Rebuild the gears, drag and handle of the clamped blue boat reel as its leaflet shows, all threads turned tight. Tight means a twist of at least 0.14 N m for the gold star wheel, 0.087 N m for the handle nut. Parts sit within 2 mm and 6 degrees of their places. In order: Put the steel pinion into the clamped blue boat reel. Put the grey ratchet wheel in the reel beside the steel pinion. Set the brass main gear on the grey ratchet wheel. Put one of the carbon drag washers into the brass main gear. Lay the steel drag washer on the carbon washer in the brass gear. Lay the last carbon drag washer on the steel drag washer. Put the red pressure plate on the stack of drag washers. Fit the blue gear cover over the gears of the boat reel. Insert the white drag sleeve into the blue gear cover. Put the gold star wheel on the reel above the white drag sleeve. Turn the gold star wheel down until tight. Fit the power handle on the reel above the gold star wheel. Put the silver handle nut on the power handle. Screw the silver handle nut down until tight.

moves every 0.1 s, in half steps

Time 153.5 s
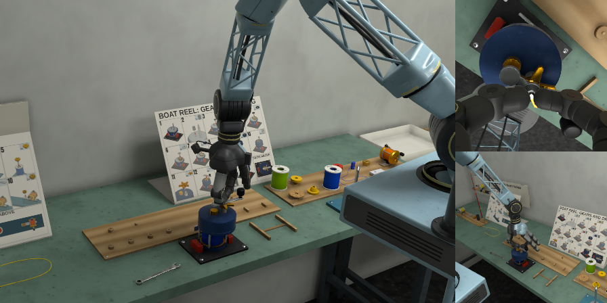C523 R513697620500600500535500594003t500487658i530610669m500513660r470610669e536531562

R500500500500508500500
Rt500498500i500502499m500501500
Rt500498500m500502500
Rt500497500i500503498m500503500
R501500501500494500500
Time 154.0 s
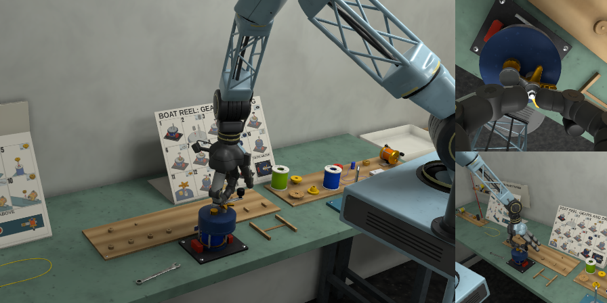C523 R513697620500600500538500592006t500485658i530613667m500514660r470615664e535531561

R501500501500460500500t500498500i500505496m500501500r500504497
R500500500500422500500i500507494r500506495
R500500500500400500500i500508493r500507494
R501500501500394500500i500507494r500506495e527482547
R501498499499392501500
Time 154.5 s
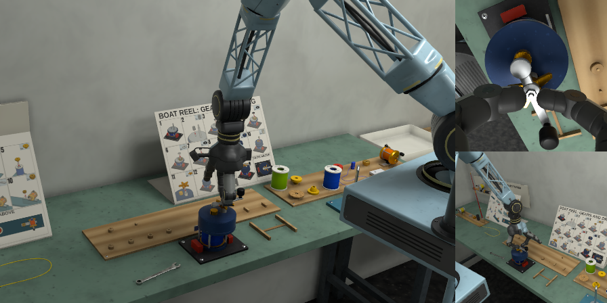C523 R513697621500600500470500595010t500483658i530622659m500516660r470622659e541527570

R501500499499390501500
R501500501500386500500i500501499
R501500501500384500500
R500500500500400500500t500503500m500498500e524494539
R500500500500442500500t500505500m500495500
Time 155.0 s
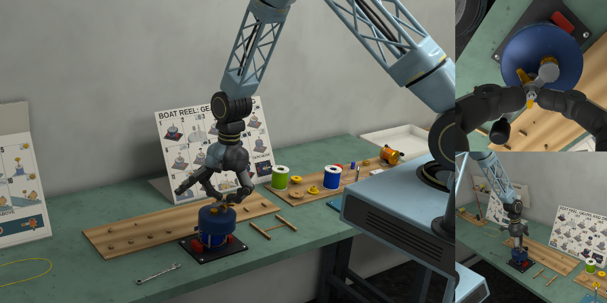C523 R513697621500600500403500523009t500483658i530624657m500516660r470625657e549524584

R500500500500498500500
R500500500499560499500t500504500m500499500
R500500500499602499500t500501499i500499501m500496498r500499501
R500502500500616500500t500502498i500495504m500495497r500497502
R499502499500616500500i500494505r500496503
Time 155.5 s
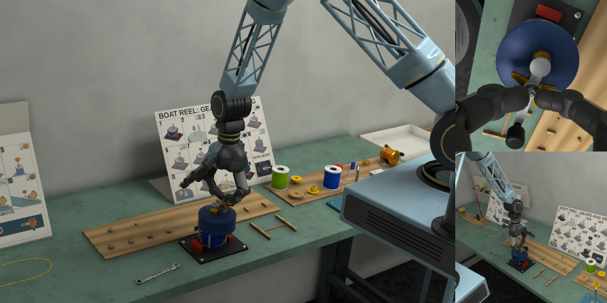C523 R513697621500600500428500570004t500486658i530623658m500513660r470624658e545525577

R501502499500612500500t500503498i500494505m500494498r500496504e467516445
R500500500500608500500i500493506r500493506
R501500499501606499500t500504498i500493505m500494497r500492506
R501502499501602499500m500494497r500495504
R500502500500574500500t500502499i500500499m500497499r500501499
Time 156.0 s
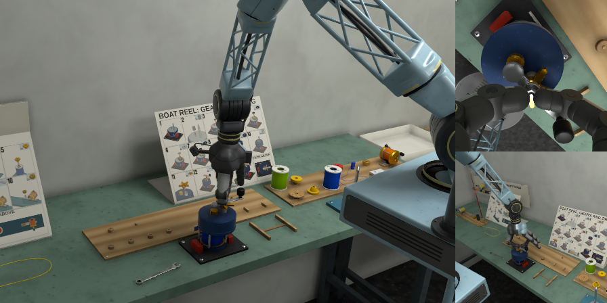C523 R513697620500600500522500597003t500486658i530613666m500512660r470614666e537530564

R500500500500536500500t500499500i500505496m500500499r500506496
R500500500500480500500m500501500
R501500499500428500500t500498500e517488526
R500500500501402501500m500502500
R501500501501394501500t500498500m500502500
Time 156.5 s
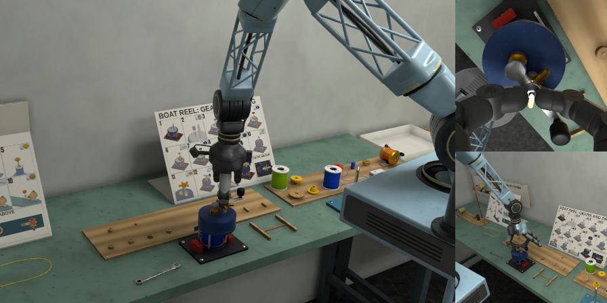C523 R513697620500600500494500600006t500485658i530617663m500514660r470620661e539529567

R500500500500392500500
R501500501500390500500t500498500i500503498r500502498
R500498500500388500500i500505496r500503497
R501498501500384500500i500505496r500504497
R500500500500394500500t500502500i500505496m500498500r500504497
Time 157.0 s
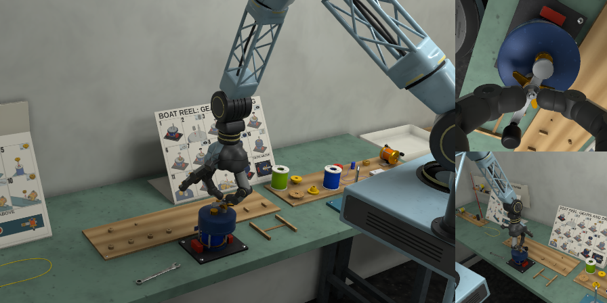C523 R513697620500600500410500543009t500483658i530622659m500516660r470622659e547525581

R500500500499434501500t500505500m500495500e515498528
R500500500497484500500
R501500499499548499500t500504500m500495500
R500502500500596500500t500500499m500499499
R500502500501614499500t500503497i500497502m500493496r500499501
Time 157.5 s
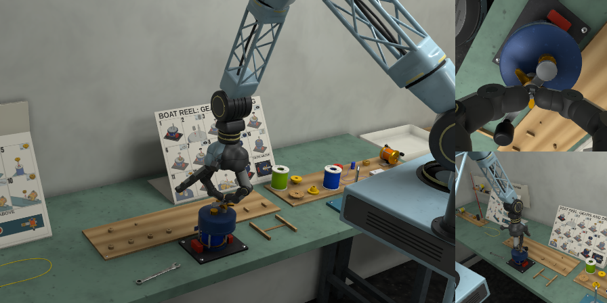C523 R513697620500600500408500539004t500486659i530625657m500513661r470623658e547525580

R500502500501616499500t500507495i500494506m500488492r500495504
R501502499500614500500t500509494i500492506m500485491r500492507
R501502499500610500500i500492506r500491507
R501502499500606500500i500492506r500492506e467520445
R501502499501604499500i500492505r500492506
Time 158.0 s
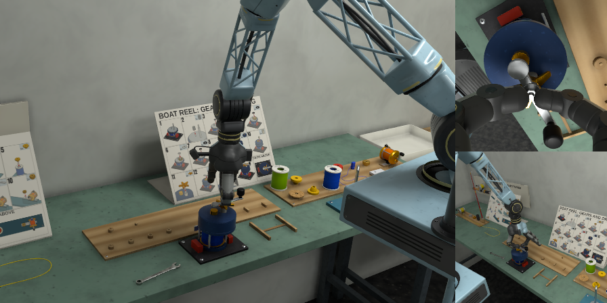C523 R513697621500600499489501599004t500486658i530616664m500513660r470615665e538529567

R500500500501582499500t500505497i500498501m500492496r500498501
R500500500500544500500t500499500i500504497m500499500r500504497
R500500500500494500500m500501500
R501500499500442500500r500505496
R501500499500410500500t500498500m500502500r500505496
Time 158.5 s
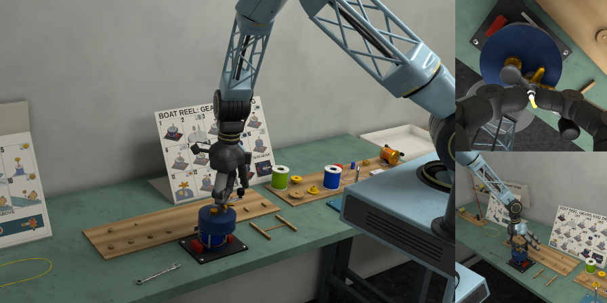C523 R513697620500600500527500596005t500485658i530616664m500513660r470612668e537530564

R501500501500396500500t500498500m500502500
R499500501500392500500t500498500
R500500500500390500500i500503498e529486548
R501500501499390501500t500499500i500505496r500505496
R501498501499386501500i500506495r500512490
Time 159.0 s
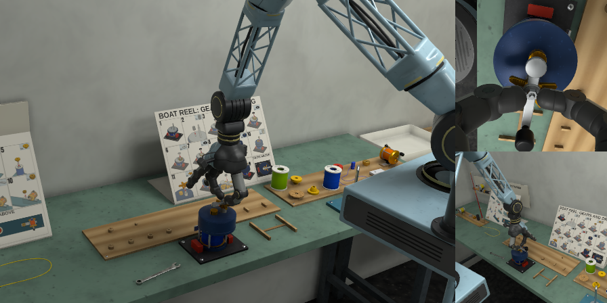C523 R513697620500600500426500567009t500483658i530619662m500516660r470612668e545526577

R501498501500386500500t500501500i500506495m500499500r500513489
R501500499500420500500t500505500m500496500e518496528
R499502499500466500500m500495500
R500502500500530500500m500495500
R500500500500586500500t500500499m500499500
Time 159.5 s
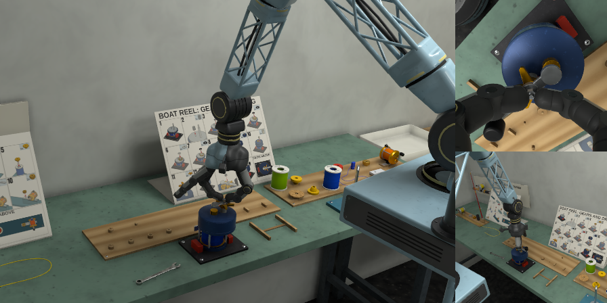C523 R513697621500600500403500524004t500486658i530624657m500513660r470620661e548524583

R501502499500614500500t500502498i500497503m500495497r500503497
R501502499500618500500i500494505r500501499
R500502500500614500500i500493506m500495497e467516447
R500500500500610500500t500503499m500494497r500500499
R501500499500608500500i500494505m500493497r500499500
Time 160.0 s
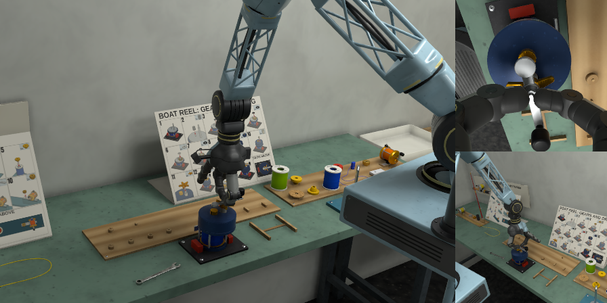C523 R513697620500600500473500596003t500486657i530618662m500513660r470617663e540528570

R501502499500606500500t500504498i500494504e467522447
R500500500500592500500t500503499i500497502m500495498r500502499
R500500500500556500500t500501500i500502498m500499500
R500500500500522500500t500499500i500505496m500501500
Ri500504497
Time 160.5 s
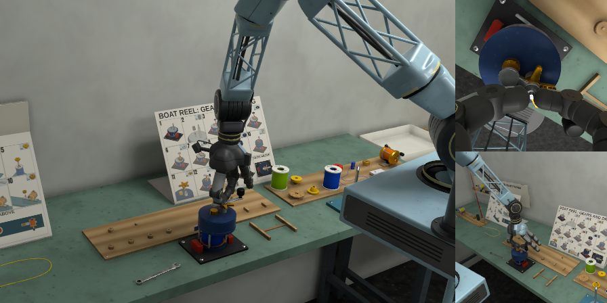C523 R513697620500600499538501592003t500486658i530616664m500513660r470616665e535531561

Rt500498500m500502500
Rt500498500m500502500
R500500500500500500500t500498500m500502500
R500500500500488500500t500498500i500502499r500503498
R500500500500450500500i500504497r500505496
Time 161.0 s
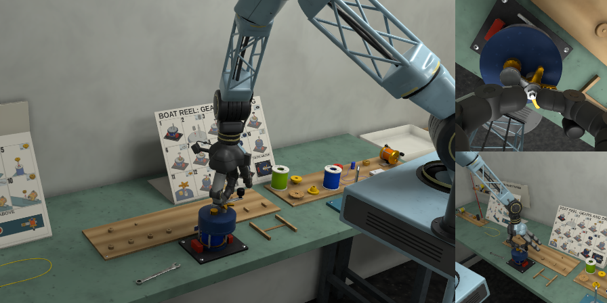C523 R513697620500600500530500595008t500484658i530620661m500515660r470618663e535531561

R501500501500416500500i500505496r500506495
R501500501500400500500t500499500r500505496
R500500500500394500500i500503497e527482544
R500498500500392500500r500502498
R501498499500390500500r500502498
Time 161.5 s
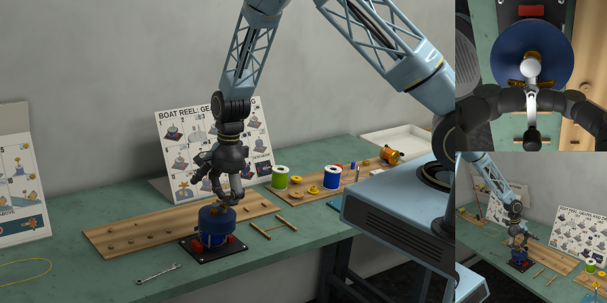C523 R513697620501600500439500579009t500483658i530622660m500515660r470622660e542527573

R503500500499386501500i500504497r500503497
R501500501499384501500
R501500501500408500500t500503500i500503497m500497500r500503497e521494536
R500500500500452500500t500505500m500495500
R500500497500510500500
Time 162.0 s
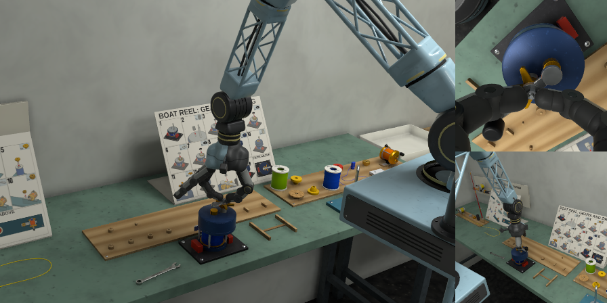C523 R513697620500600500401500515006t500485658i530625657m500514660r470621660e549524584

R500500500500572500500t500504500m500501500
R500502500500608500500t500501499m500497498
R500502500500616500500t500501498i500496504m500494497r500501499
R500502500500614500500t500501498i500493506r500499500e465516446
R500502500500610500500
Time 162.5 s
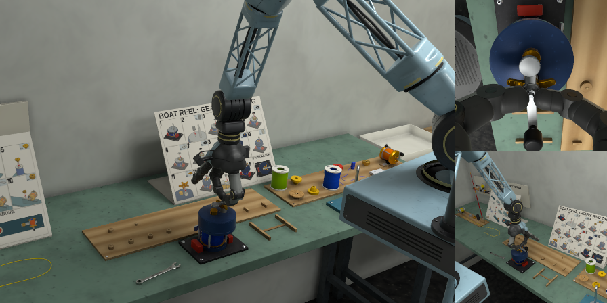C523 R513697621500600500458500591003t500486657i530620661m500512660r470618663e542527573

R501500499500608500500t500503499i500496503m500494498r500499500
R501500499500606500500t500503499i500496503r500501499
R501502499500598500500i500496503m500495498e470524447
R500500500500566500500t500501499i500499501m500498499r500503498
Rt500499500i500502498m500501500r500502498
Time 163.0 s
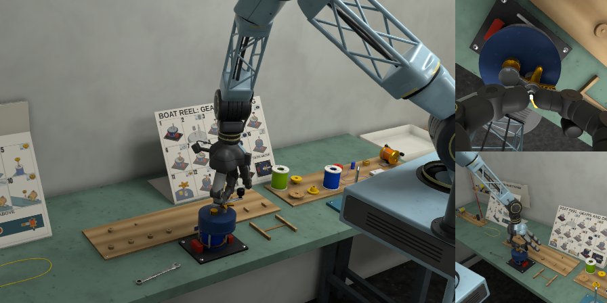C523 R513697621500600500536500593003t500486658i530616664m500512660r470614666e535531561

R500500500500472500500i500503498
R501500499500426500500t500498500m500501500
R500500500500402500500t500498500m500502500
R500500500500394500500
R500500500500392500500
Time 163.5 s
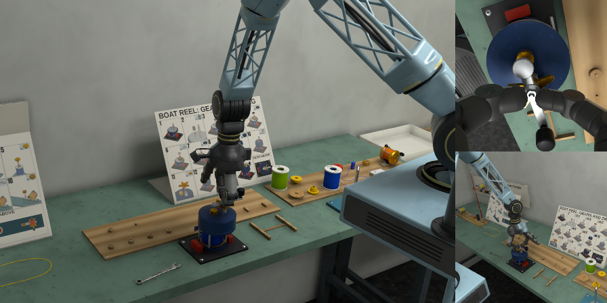C523 R513697620500600500462500593007t500484658i530619662m500515660r470610669e540528569

R503500500500390500500t500499500i500501499r500508494
R501500501500386500500t500499500i500504497r500510492
R501498501499384501500i500505496r500508494e530488547
R500498500499396501500t500503500i500505495m500498500r500512490
R500500500500438500500t500505500m500495500
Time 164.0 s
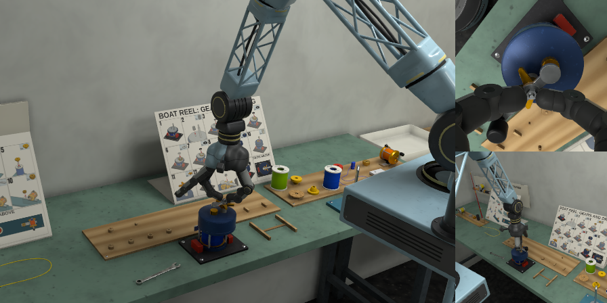C523 R513697620500600500402500518007t500484658i530623659m500514660r470620661e548524582

R500502500500492500500
R500502497500554500500t500504500m500501500r500503497
R501502499500600500500t500502498i500500501m500496498
R500502500500616500500t500505496i500496504m500490494r500496503
R500502500500616500500t500507494i500493506m500484491r500494505
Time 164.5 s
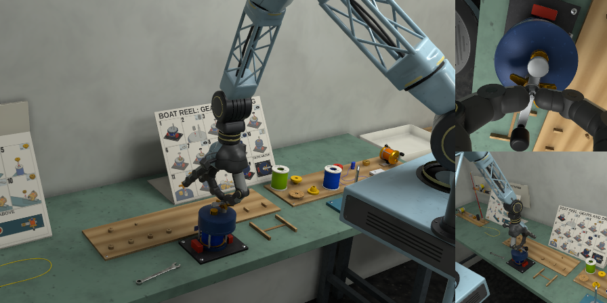C523 R513697620500600500435500576004t500486658i530623659m500513660r470619662e544526576

R500502500500612500500t500508494i500493506r500492506
R500500500500610500500i500492506r500494505
R500500500500606500500t500509495i500492506r500495503e465522443
R500500500500604500500i500493505m500485492r500499501
R500500500501578499500t500504498i500499501m500493497
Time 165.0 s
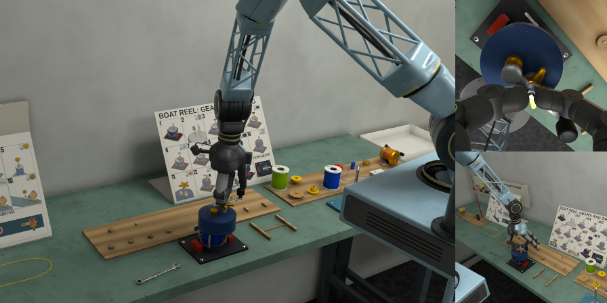C523 R513697620500600500528500596004t500486658i530612667m500513660r470610669e536530563

R500500500501540499500t500499500i500505496m500499500r500502499
R500500500500488500500m500501500
R501500499500436500500t500499500i500504497
R500500500500406500500t500498500m500502500
R500500500500396500500t500498500
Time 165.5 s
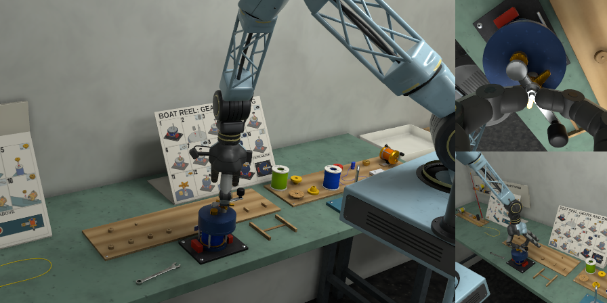C523 R513697620500600500488500599007t500484658i530618663m500514660r470611668e538529566

R500500500500392500500e529484548
R501498501500390500500t500498500i500503498r500506496
R501500501500388500500i500505496r500507494
R500500500499386501500i500505495r500510492
R500500500497388500500t500502500i500504496m500498500r500511491
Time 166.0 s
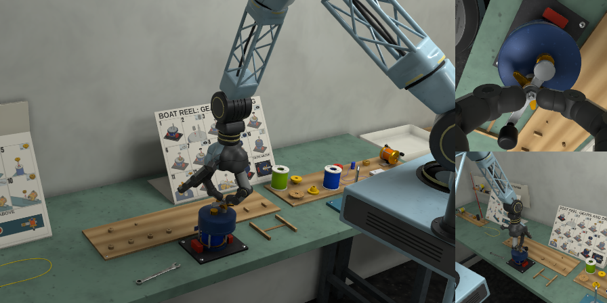C523 R513697620500600500412500548009t500483658i530621660m500515660r470615665e546525580

R501498501500424500500t500505500m500495500e518496528
R500500500
R500500497500536500500t500505500m500495500
R501502499499590499500t500500499m500498499
R501502499500614500500t500502498i500503498m500495497r500499500
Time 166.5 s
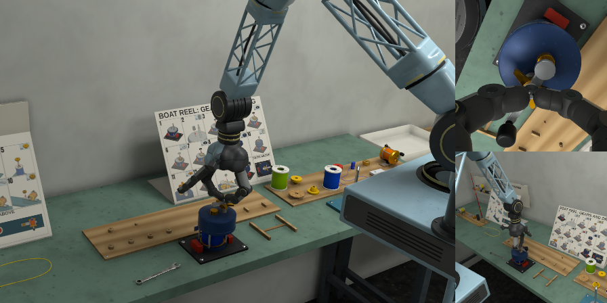C523 R513697621500600500416500554003t500486658i530620661m500512661r470624658e547525580

R501502499500616500500i500501499r500498502
R501502499500614500500t500503498i500499500m500494497r500497502e464516445
R501502499500612500500i500497502m500493497r500499501
R501502499500608500500t500504498i500494505m500492497r500498501
R501502499500602500500i500493505m500491496r500499500
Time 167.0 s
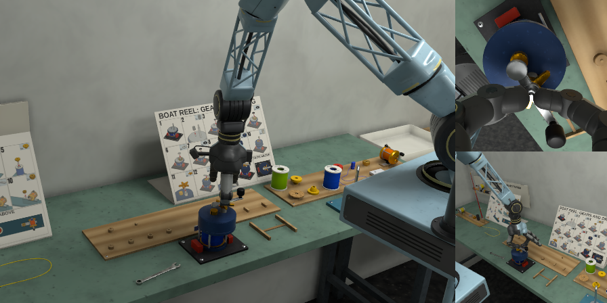C523 R513697621500600500504500600003t500486658i530617663m500512660r470617663e538529567

R500500500501590499500t500503499i500496503m500494498
R501500499501556499500t500501499i500502498m500499499r500499501
R500500497500522500500t500500499i500506496m500501500r500498502e489510482
Rt500499500
R500500500500500500500t500498500m500502500r500499501
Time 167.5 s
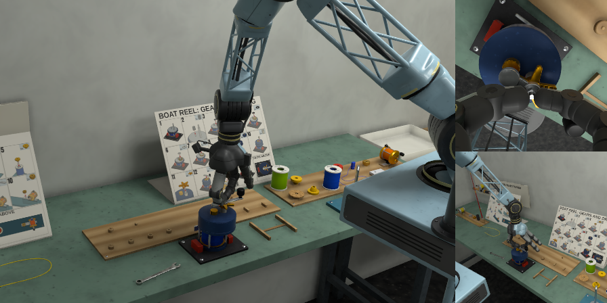C523 R513697620500600500538500592004t500486657i530620661m500513660r470615665e534532559

Rt500497500i500500499r500501500
Ri500502498m500503500
R500500500500488500500t500498500i500503497m500502500r500502498
R500500500500454500500i500507494m500501500r500505496
R501500501500422500500i500508493r500506495
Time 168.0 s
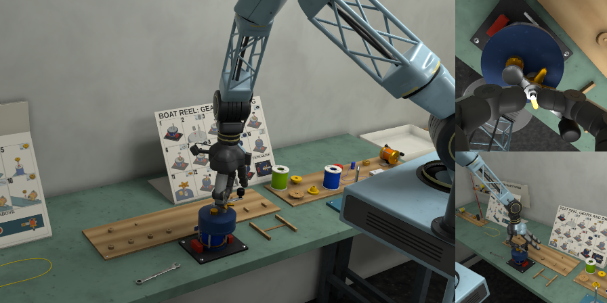C523 R513697620500600500516500599009t500483657i530620661m500516660r470616664e535531561

R501500501500408500500i500505496r500509493
R501500501500406500500i500503497
R500500500500406500500r500504496
R500500500499416501500
R500500500499452501500t500502499i500499501m500496498r500502498
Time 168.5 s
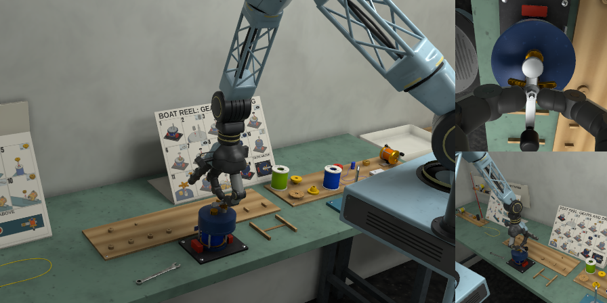C523 R513697620500600500438500579009t500483657i530624657m500516660r470620661e543526574

R501500501500484500500t500502501i500501499m500498500r500504496
Rt500504500m500495500
Rt500504501i500501499m500496501
Rt500504500m500501500
Rt500501499m500496498r500504496
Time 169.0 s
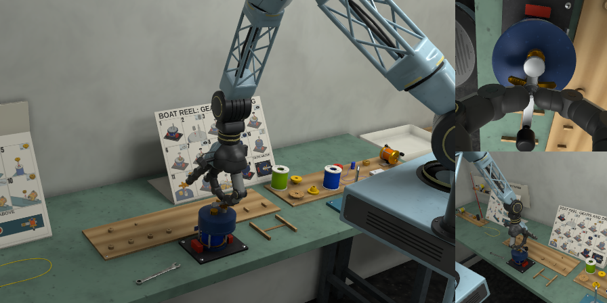C523 R513697620500600500436500577004t500487658i530625657m500513660r470620661e543526575

Rt500502498i500497503m500495497r500503498
Ri500495504m500493497r500502498
R500500500500502500500i500495505m500494498r500501499
R501500499500504500500
R501500499500504500500i500497502r500497503
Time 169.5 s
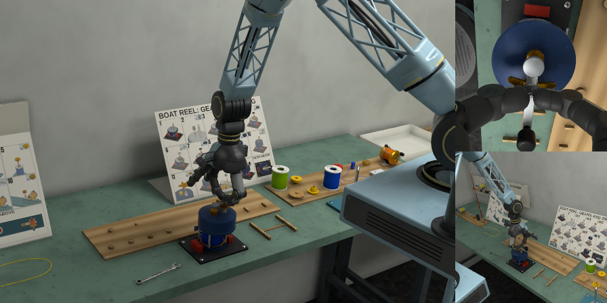C523 R513697621500600500438500578003t500486658i530620661m500512660r470621660e543526575

R501502499500504500500i500499501
R501502499500504500500
R501502499500506500500i500499501m500494497r500501499
R501502499500506500500t500503498i500500499r500501499
R501502499500518500500m500493496e492506488
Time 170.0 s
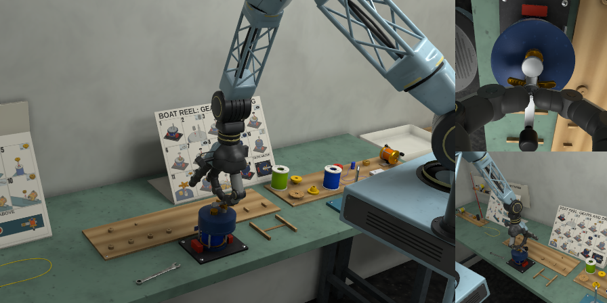C523 R513697621500600500441500581003t500486658i530618663m500512660r470619662e543526574

R501502499500556500500t500504498i500499501m500492496r500498501
R501500499500590500500i500497503m500491496r500497502
R501502499500602500500t500505497i500495504m500491495r500496503
R501502499500594500500i500499501m500490495r500496503e470520453
R500500500500556500500t500506496i500500499m500489494
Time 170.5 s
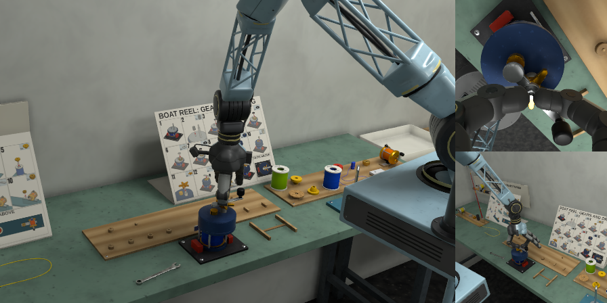C523 R513697621500600500515500599003t500486658i530616664m500512660r470615665e537530564

Ri500499500m500488494r500497502
R500502500500502500500
Rt500507496i500496503m500487493r500498502
R501500499500504500500
R501500499500526500500t500509495i500497503m500485492r500497502
